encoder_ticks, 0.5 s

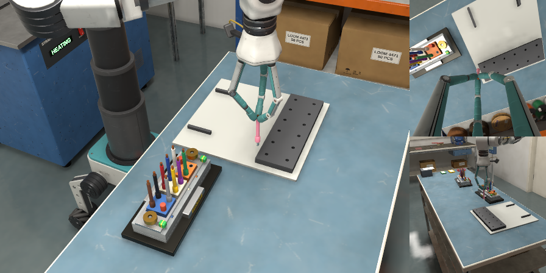R joints 55 41 -63 94 64 -93 7, 605 -255 154, 1 0 -100, 79 62 1, 2, tips 0 -6 200, 6 4 199, -8 5 199. Torso joints 512. Base. Camera 868 -935 754, -37 64 -67, 89 46 -5
2673,2520,1337,3113,2776,985,2124,2,0,-6,200,6,4,199,-8,5,199,512,0,0,2048

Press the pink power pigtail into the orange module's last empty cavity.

2592,2745,1383,3307,2842,1016,2162,0,0,-2,199,2,2,198,-3,2,198,511,0,0,2048
